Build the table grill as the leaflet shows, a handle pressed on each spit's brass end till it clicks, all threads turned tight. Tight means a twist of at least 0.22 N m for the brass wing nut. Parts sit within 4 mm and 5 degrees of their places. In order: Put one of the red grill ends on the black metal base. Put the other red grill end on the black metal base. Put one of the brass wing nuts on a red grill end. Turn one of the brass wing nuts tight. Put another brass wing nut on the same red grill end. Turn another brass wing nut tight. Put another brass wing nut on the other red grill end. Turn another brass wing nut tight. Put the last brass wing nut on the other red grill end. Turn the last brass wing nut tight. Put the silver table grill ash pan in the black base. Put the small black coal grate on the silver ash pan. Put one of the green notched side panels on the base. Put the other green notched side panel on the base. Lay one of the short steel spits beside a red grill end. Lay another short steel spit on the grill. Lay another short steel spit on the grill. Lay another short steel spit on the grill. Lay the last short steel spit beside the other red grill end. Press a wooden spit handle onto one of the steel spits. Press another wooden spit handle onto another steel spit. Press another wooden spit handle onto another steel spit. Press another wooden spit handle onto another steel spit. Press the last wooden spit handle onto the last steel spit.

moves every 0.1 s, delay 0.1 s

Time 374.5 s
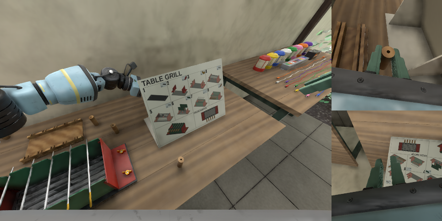C546 R593544313500588547424530443016e640532239 L488587369584547526530500405021e396546291 E500547

B487529508
B486532509
B486534510
B485535510
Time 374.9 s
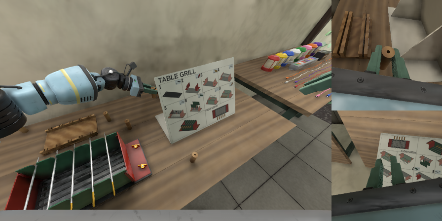C546 R593544313500588547424530443016e640532239 L488587369584547526530500405021e395546291 E500547

B484536511
B484537511
B484537511
B484537511
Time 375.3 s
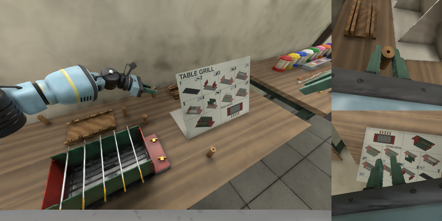C546 R593544313500588547424530443016e640532239 L488586369584547526530500405021e395546291 E500547

B485536511
B486534510
B487531509
B488528508
